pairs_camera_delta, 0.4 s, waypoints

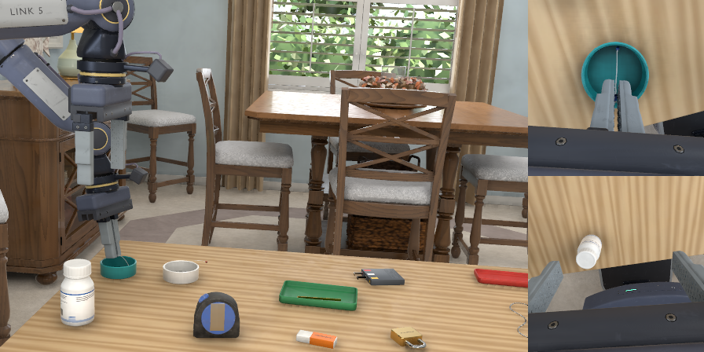R -231 -12 933, -5 98 20, -14 19 -97, 110. L -298 148 1281, 14 98 11, -42 16 -89, 3. Camera 460, 5 -98 -20

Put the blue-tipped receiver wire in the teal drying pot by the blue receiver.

R: position x=+0 y=+0 z=+0 rotation rx=+0.1 ry=+0.0 rz=-0.1 | L: position x=-3 y=+4 z=+1 rotation rx=-2.2 ry=+0.9 rz=-4.7 grip=+2
